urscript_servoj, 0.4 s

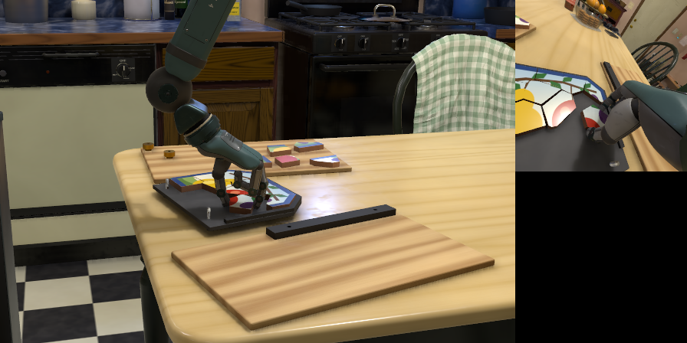R joints -4 91 115 -64 17, 394 46 781, 3 18 -98, 99 -17 0, 24, tips 15 20 124, 15 73 125, 6 45 63. Torso joints 877. Base. Camera 409 -1138 1198, 1 96 -29, 100 0 2
servoj([-0.0646, 1.5863, 2.0155, -1.1247, 0.2930])
rq_move(192)
set_thumb([0.015, 0.020, 0.124])
set_index([0.015, 0.073, 0.125])
set_middle([0.006, 0.045, 0.063])
set_torso([0.877])
set_base([0.000, 0.000, 0.0000])

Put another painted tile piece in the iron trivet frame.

servoj([-0.0647, 1.5907, 2.0107, -1.1242, 0.2930])
rq_move(177)
set_thumb([0.015, 0.016, 0.124])
set_index([0.014, 0.077, 0.126])
set_middle([0.006, 0.045, 0.062])
set_base([0.000, 0.000, 0.0004])
